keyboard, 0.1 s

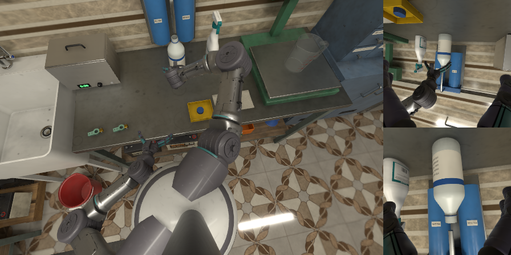R -68 617 526, -5 63 77, -100 0 -7, 83, tips 0 -62 88, 8 61 89, -8 61 89. L -140 625 217, 11 42 90, -99 0 13, 83, tips 0 63 88, 8 -63 88, -8 -62 88. Camera 789, 0 93 36, 100 0 0

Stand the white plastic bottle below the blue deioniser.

esc
